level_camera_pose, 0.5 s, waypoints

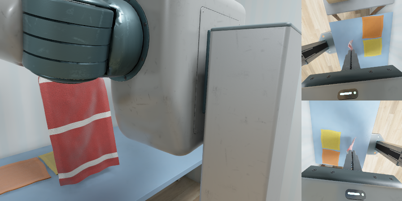R -206 59 916, 0 100 0, 70 0 -71, 3. L -366 60 759, 0 100 0, -71 0 71, 2. Base. Camera 563, 0 22 98, 100 -1 0
R448515479500600500570500429003 L408515440500600500429500571002 B500500500

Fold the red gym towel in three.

R448515479500600500570500429004 L408515440500600500429500571000
